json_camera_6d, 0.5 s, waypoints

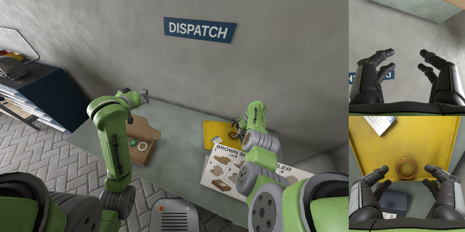R 462 115 871, -9 63 77, 14 -76 64, 76, tips 19 -46 146, 18 46 147, -18 46 146, -18 -46 147. L -176 -100 544, 0 -37 93, -100 0 0, 54, tips 18 35 147, 18 -35 147, -18 -35 147, -18 35 147. Base. Head 0 50. Camera 810, 0 -64 -77
{"right": {"position": [0.462, 0.115, 0.871], "rotation": [-0.987, -0.161, 0.017, 0.135, -0.758, 0.638], "gripper": 0.076, "thumb": [0.019, -0.046, 0.146], "index": [0.018, 0.046, 0.147], "middle": [-0.018, 0.046, 0.146], "ring": [-0.018, -0.046, 0.147]}, "left": {"position": [-0.176, -0.100, 0.544], "rotation": [-0.002, 0.927, 0.375, -1.000, -0.002, -0.001], "gripper": 0.054, "thumb": [0.018, 0.035, 0.147], "index": [0.018, -0.035, 0.147], "middle": [-0.018, -0.035, 0.147], "ring": [-0.018, 0.035, 0.147]}, "base": [0.000, 0.000, 0.000], "head": [0.000, 0.872]}

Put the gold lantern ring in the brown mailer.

{"right": {"position": [0.461, 0.146, 0.910], "rotation": [-0.990, -0.143, 0.012, 0.118, -0.760, 0.639], "gripper": 0.069, "thumb": [0.019, -0.040, 0.146], "index": [0.018, 0.041, 0.147], "middle": [-0.018, 0.040, 0.146], "ring": [-0.018, -0.041, 0.147]}, "left": {"position": [-0.175, -0.100, 0.545], "rotation": [-0.003, 0.927, 0.375, -1.000, -0.003, -0.001], "gripper": 0.054, "thumb": [0.018, 0.035, 0.147], "index": [0.018, -0.035, 0.147], "middle": [-0.018, -0.035, 0.147], "ring": [-0.018, 0.036, 0.147]}, "base": [0.000, 0.000, 0.000], "head": [0.000, 0.872]}
